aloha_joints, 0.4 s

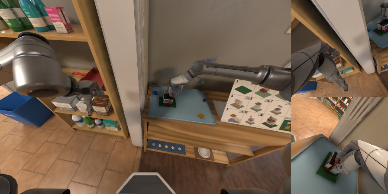R joints 74 66 -76 105 113 -48 -39, 626 -190 98, 1 2 -100, 13 99 2, 6, tips 16 37 134, 26 62 136, 7 57 135, -11 47 60. L joints 58 75 -29 141 -107 98 -108, 432 225 230, 0 0 -100, -100 0 0, 104, tips 9 10 133, 25 -112 135, 6 -113 135, -11 -113 131. Torso joints 624. Base. Camera 136 0 565, 70 0 -71, 0 -100 0
[1.015, 1.305, -0.502, 2.456, -1.874, 1.706, -1.879, 1.00, 0.009, 0.010, 0.133, 0.025, -0.112, 0.135, 0.006, -0.113, 0.135, -0.011, -0.113, 0.131, 1.291, 1.147, -1.322, 1.825, 1.973, -0.840, -0.680, 0.06, 0.016, 0.037, 0.134, 0.026, 0.062, 0.136, 0.007, 0.057, 0.135, -0.011, 0.047, 0.060, 0.624, 0.000, 0.000, 0.000]

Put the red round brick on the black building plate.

[1.015, 1.305, -0.503, 2.455, -1.875, 1.705, -1.879, 1.00, 0.009, 0.010, 0.133, 0.025, -0.112, 0.135, 0.006, -0.113, 0.135, -0.011, -0.113, 0.131, 1.289, 1.142, -1.324, 1.824, 1.967, -0.837, -0.677, 0.00, 0.018, 0.052, 0.129, 0.023, 0.049, 0.131, 0.007, 0.055, 0.133, -0.011, 0.047, 0.060, 0.624, 0.000, 0.000, 0.000]
